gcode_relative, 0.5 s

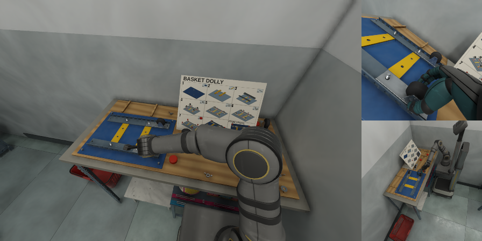R 356 390 937, -2 23 -97, 100 2 -1, 43, tips 13 11 104, 20 67 105, 5 66 105. Base. Head 11 45. Camera 19 175 1496, 69 14 -71, 19 -98 0

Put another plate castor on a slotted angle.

G91 G1 X35.3 Y-45.0 Z41.9 A-6.4 B-4.3 C2.5 S42.8
